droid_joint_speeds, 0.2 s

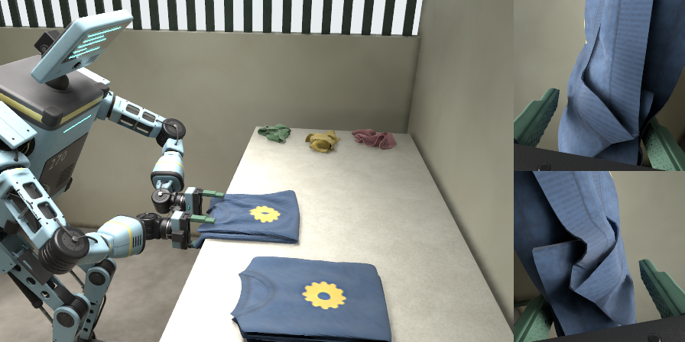R joints 73 25 -87 94 -45 -74 13, 605 -94 795, 100 -1 -3, 3 0 100, 80. L joints 92 21 -112 94 -32 -85 27, 600 79 794, 100 -2 -3, -3 0 -100, 80. Torso joints 381. Base. Camera 897 -1237 1540, -12 90 -41, 99 13 0

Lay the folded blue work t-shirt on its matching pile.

[0.03, 0.05, -0.08, 0.16, 0.04, -0.12, -0.03, 0.27, 0.00, 0.05, 0.00, 0.18, -0.01, -0.11, -0.07, 0.27, 0.004, 0.000, 0.000, 0.00]
